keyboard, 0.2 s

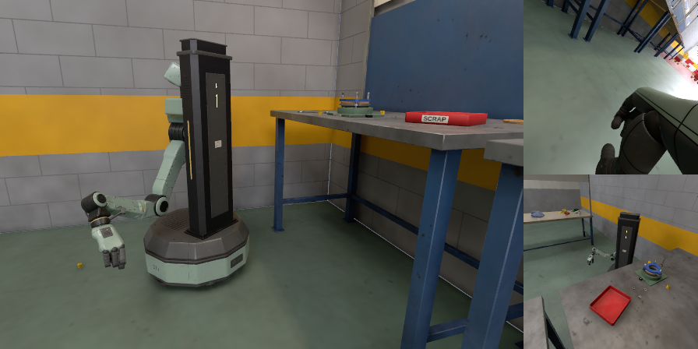R -549 629 988, 0 100 0, 69 0 -73, 17, tips 22 31 129, 23 81 130, 8 53 89, -13 48 79. Base. Camera 942, 0 26 97, 100 -1 0

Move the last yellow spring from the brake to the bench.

> f8 x1
